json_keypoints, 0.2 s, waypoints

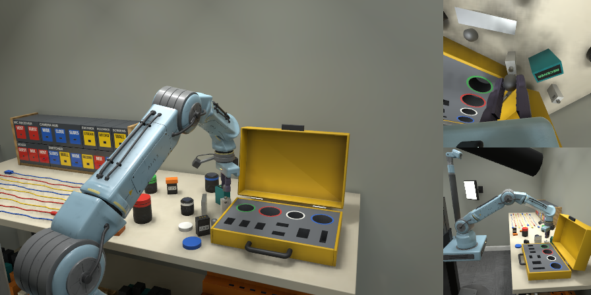R 706 -44 93, -1 0 -100, 72 70 -1, 21. Base. Camera -336 -465 544, 89 37 -27, 38 -93 -2
{"arm": {"points": [707.0, -44.3, 213.5, 691.7, -58.6, 93.6, 720.8, -30.3, 93.4]}, "base": [0.0, 0.0, 0.000]}

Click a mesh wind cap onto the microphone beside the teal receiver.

{"arm": {"points": [706.8, -46.1, 206.1, 700.0, -53.3, 86.0, 714.3, -39.3, 86.1]}, "base": [-0.1, 0.0, 0.000]}
